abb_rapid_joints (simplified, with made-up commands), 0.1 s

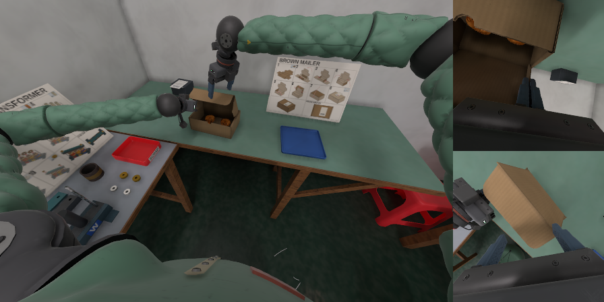R joints 103 16 -94 100 -87 73 29, 733 182 239, 18 23 -96, 82 -57 2, 94. L joints 70 70 -80 128 22 -56 75, 768 332 135, 87 -6 -48, 6 100 -3, 2. Torso joints 589. Base. Camera 140 22 546, 65 14 -75, 22 -98 0
T_ROB_R: MoveAbsJ [103.4,16.5,-94.1,99.9,-86.9,72.9,28.7], v10, fine, tool0;
T_ROB_R: g_MoveTo 94.0;
T_ROB_L: MoveAbsJ [70.5,70.5,-80.1,127.8,22.3,-56.4,74.8], v10, fine, tool0;
T_ROB_L: g_MoveTo 2.0;
Set_torso [588.8];
Set_base [0.0,0.0,0.0];

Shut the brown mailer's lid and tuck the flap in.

T_ROB_R: MoveAbsJ [101.9,14.2,-92.8,93.5,-80.0,77.4,15.9], v300, fine, tool0;
T_ROB_L: MoveAbsJ [70.3,70.5,-80.0,127.9,21.3,-56.4,75.3], v10, fine, tool0;
T_ROB_L: g_MoveTo 0.0;
